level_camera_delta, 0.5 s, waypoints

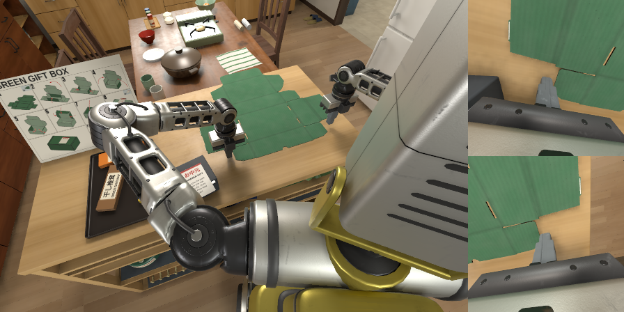R 338 627 601, -1 100 0, 95 1 32, 0. L -54 645 469, 0 100 0, 95 0 32, 0. Base. Camera 662, -4 81 58, 100 5 0

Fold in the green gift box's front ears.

R500525500501499500500 L500507500500500500501 B500500500
